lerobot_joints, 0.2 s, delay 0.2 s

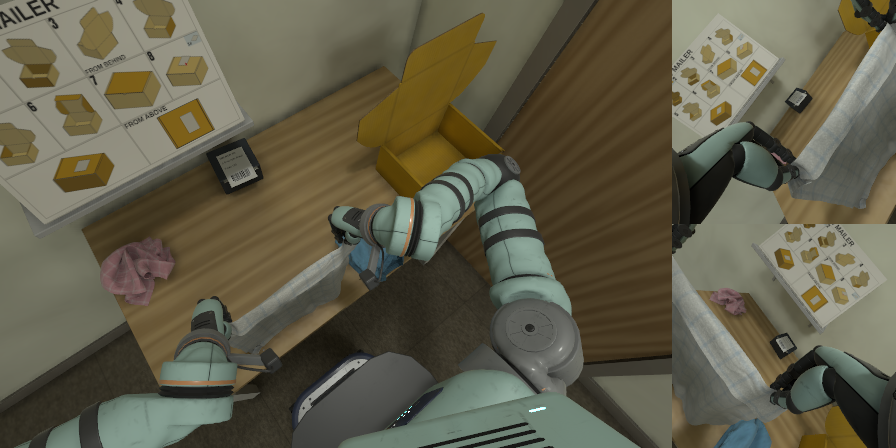R joints 64 56 -28 144 122 -143 129, 370 -149 309, 0 0 -100, 99 17 0, 0, tips 11 33 104, 18 43 106, 3 42 105. L joints 106 68 -76 143 100 -94 120, 366 100 308, 0 0 -100, -98 22 0, 0, tips 14 -34 104, 19 -45 106, 2 -38 104. Torso joints 261. Base. Camera 196 24 897, 32 -28 -91, -60 -80 3
{"right_j1.pos": 64.1, "right_j2.pos": 56.1, "right_j3.pos": -28.3, "right_j4.pos": 144.2, "right_j5.pos": 121.5, "right_j6.pos": -142.5, "right_j7.pos": 129.0, "right_grip.pos": 0, "right_thumb_x.pos": 11.2, "right_thumb_y.pos": 33.5, "right_thumb_z.pos": 104.3, "right_index_x.pos": 18.4, "right_index_y.pos": 43.0, "right_index_z.pos": 105.7, "right_middle_x.pos": 2.8, "right_middle_y.pos": 42.4, "right_middle_z.pos": 105.1, "left_j1.pos": 106.1, "left_j2.pos": 67.9, "left_j3.pos": -76.2, "left_j4.pos": 143.5, "left_j5.pos": 100.0, "left_j6.pos": -94.4, "left_j7.pos": 119.8, "left_grip.pos": 0, "left_thumb_x.pos": 14.3, "left_thumb_y.pos": -33.8, "left_thumb_z.pos": 103.9, "left_index_x.pos": 19.4, "left_index_y.pos": -44.6, "left_index_z.pos": 106.0, "left_middle_x.pos": 2.4, "left_middle_y.pos": -38.1, "left_middle_z.pos": 104.3, "t1.pos": 261.1, "forward.pos": 0.0, "left.pos": 0.0, "turn_left.pos": 0.0}

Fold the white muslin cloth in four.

{"right_j1.pos": 59.9, "right_j2.pos": 54.3, "right_j3.pos": -29.5, "right_j4.pos": 142.8, "right_j5.pos": 113.4, "right_j6.pos": -140.0, "right_j7.pos": 123.7, "right_grip.pos": 0, "right_thumb_x.pos": 15.0, "right_thumb_y.pos": 55.1, "right_thumb_z.pos": 94.6, "right_index_x.pos": 16.0, "right_index_y.pos": 27.9, "right_index_z.pos": 98.8, "right_middle_x.pos": 3.8, "right_middle_y.pos": 35.5, "right_middle_z.pos": 101.1, "left_j1.pos": 101.8, "left_j2.pos": 66.8, "left_j3.pos": -77.3, "left_j4.pos": 141.1, "left_j5.pos": 94.5, "left_j6.pos": -93.0, "left_j7.pos": 117.4, "left_grip.pos": 0, "left_thumb_x.pos": 15.5, "left_thumb_y.pos": -53.9, "left_thumb_z.pos": 94.8, "left_index_x.pos": 16.1, "left_index_y.pos": -28.6, "left_index_z.pos": 98.7, "left_middle_x.pos": 3.9, "left_middle_y.pos": -33.0, "left_middle_z.pos": 101.5, "t1.pos": 260.5, "forward.pos": 0.0, "left.pos": 0.1, "turn_left.pos": 0.0}
